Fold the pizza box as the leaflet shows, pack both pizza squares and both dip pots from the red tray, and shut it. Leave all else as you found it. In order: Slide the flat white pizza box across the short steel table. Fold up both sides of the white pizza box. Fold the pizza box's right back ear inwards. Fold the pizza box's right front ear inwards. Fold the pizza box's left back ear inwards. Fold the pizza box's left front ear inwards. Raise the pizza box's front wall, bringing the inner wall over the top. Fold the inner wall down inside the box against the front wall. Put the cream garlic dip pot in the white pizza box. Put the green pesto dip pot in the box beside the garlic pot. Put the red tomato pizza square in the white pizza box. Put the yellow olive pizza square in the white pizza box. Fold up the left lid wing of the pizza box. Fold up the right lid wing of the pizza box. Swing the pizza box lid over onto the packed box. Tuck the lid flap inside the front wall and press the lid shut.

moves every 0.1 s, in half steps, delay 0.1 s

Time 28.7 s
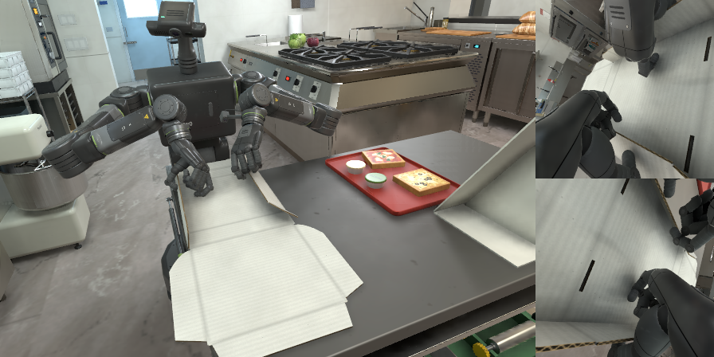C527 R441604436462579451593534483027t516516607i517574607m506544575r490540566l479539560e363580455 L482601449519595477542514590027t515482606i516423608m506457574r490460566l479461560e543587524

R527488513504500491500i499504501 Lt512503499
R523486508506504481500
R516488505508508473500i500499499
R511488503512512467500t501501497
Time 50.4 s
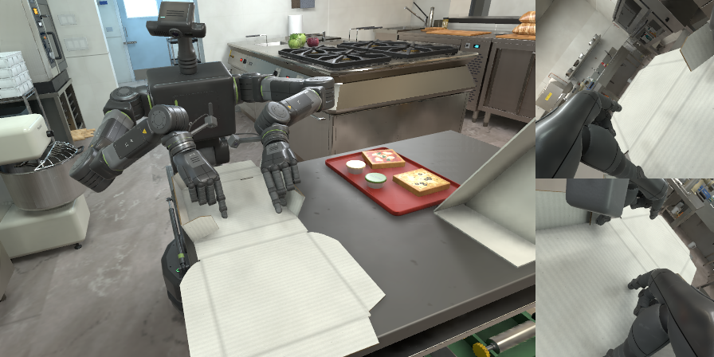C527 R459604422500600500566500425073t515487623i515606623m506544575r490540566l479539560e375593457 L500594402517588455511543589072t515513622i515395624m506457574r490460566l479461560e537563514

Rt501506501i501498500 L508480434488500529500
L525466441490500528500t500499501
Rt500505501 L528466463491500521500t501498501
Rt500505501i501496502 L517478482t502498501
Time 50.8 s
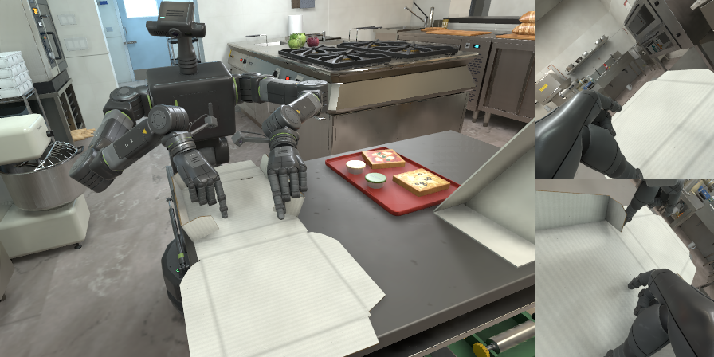C527 R459604422500600500566500425073t515487622i515607623m506544575r490540566l479539560e375593457 L502589389500586450502550586072t514513623i515395624m506457574r490460566l479461560e530564509

Ri501493503
Ri501491503
Ri501490503 L501498502500500500500
hold
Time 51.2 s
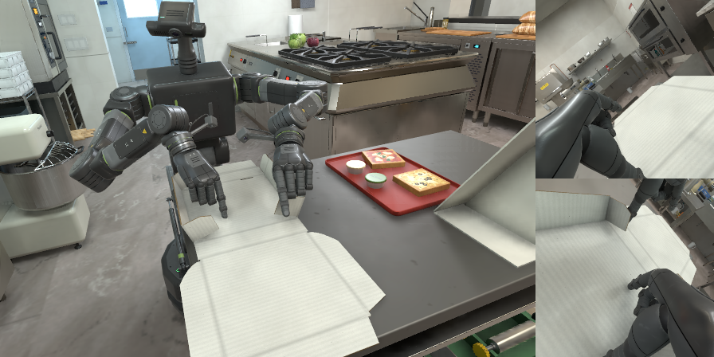C527 R459604422500600500566500425072t515488622i515606624m506544575r490540566l479539560e375593457 L503589389499586448501552586071t515512623i515395624m506457574r490460566l479461560e530564509

Ri501490503 L499498503
Ri501489503
Ri501488503
Ri501488503
Ri501488503
Ri501487503
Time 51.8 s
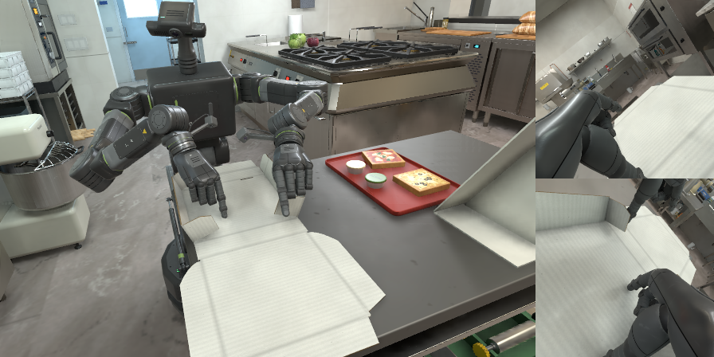C527 R459604422501600500566499425071t515488623i515604624m506544575r490540566l479539560e375593457 L503589389499586448501552586071t515512623i515395624m506457574r490460566l479461560e531564509

L500486500
L500452500
Ri501488503 L499424514
L497420545503502501500e525454525
L497446579504504500500e550464548
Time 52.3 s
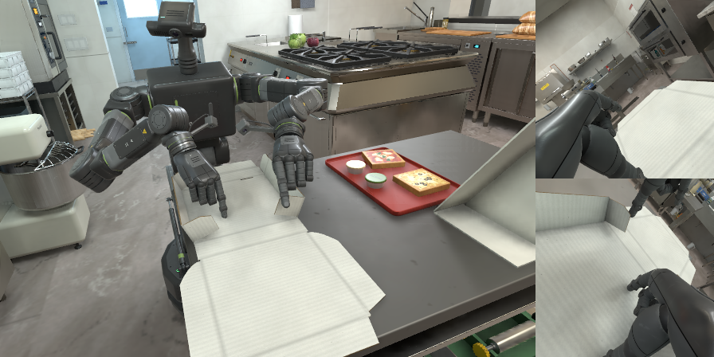C527 R459604422501600499566499425070t515488623i515603624m506544575r490540566l479539560e375593457 L503582389499586448501552586071t515512623i515395624m506457574r490460566l479461560e530561509

L497476601506506499500e563476564
L495502614508506498500
L494510616509506500500
L493512619509506500500
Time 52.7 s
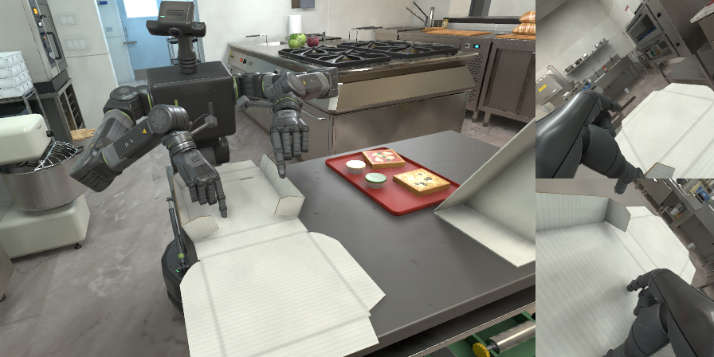C527 R459604422501600499566499425069t515488623i515603625m506544575r490540566l479539560e375593458 L502575406498587451504549587071t515512623i515395624m506457574r490460566l479461560e541556520

L495512618509506500500
L495510618509506500500e549500578
L493510619509506500500e541494578
L493512619509506500500
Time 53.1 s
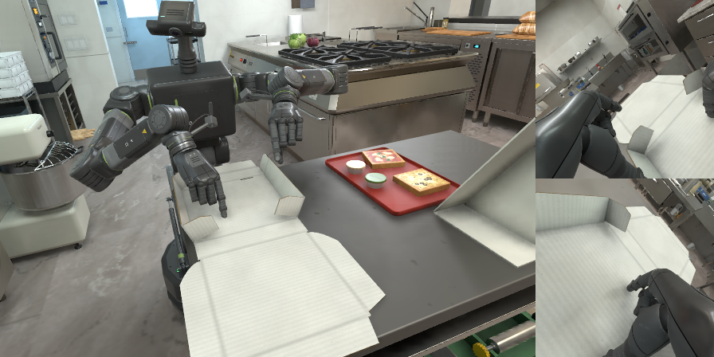C527 R459604422501600499566499425069t515488623i515602625m506544575r490540566l479539560e375593458 L501577428497589455507545589071t515512623i515395624m506457574r490460566l479461560e552557534

L493510619509506500500
L493514619509506500500
L491518616509504500500
L487536600509504500500
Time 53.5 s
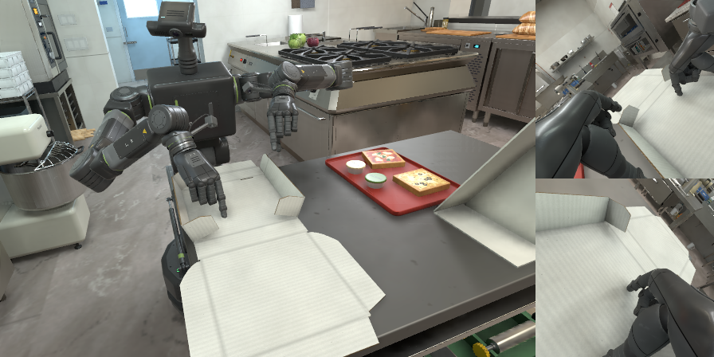C527 R459604422501600499566499425069t515488623i515602625m506544575r490540566l479539560e375593457 L500580451496591459510541591071t515512623i515395624m506457574r490460566l479461560e558557550

L481568562e510522536
Rt501504500 L469586523e504528500
L454574495e493522461
L443546487
